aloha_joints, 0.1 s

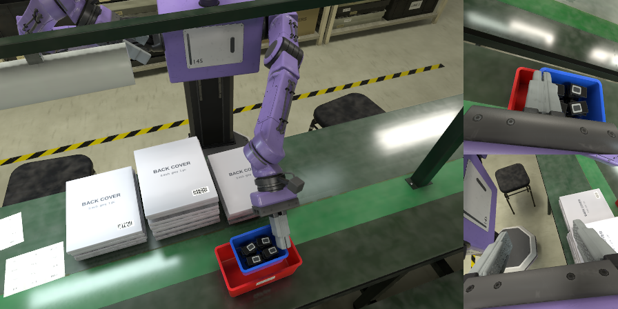R joints 143 84 81 117 119 104 -74, 333 -213 1114, 4 76 -65, 100 2 8, 94. L joints 103 -13 36 26 98 48 46, 811 34 884, 77 5 -63, 15 -98 10, 1. Torso joints 586. Camera 1089 -145 1562, -63 13 -77, 21 98 0
[1.804, -0.231, 0.626, 0.448, 1.710, 0.840, 0.798, 0.02, 2.498, 1.461, 1.407, 2.046, 2.072, 1.810, -1.300, 1.00, 0.586]

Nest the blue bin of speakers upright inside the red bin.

[1.735, -0.235, 0.600, 0.444, 1.676, 0.779, 0.875, 0.00, 2.498, 1.462, 1.407, 2.046, 2.072, 1.811, -1.300, 1.00, 0.586]
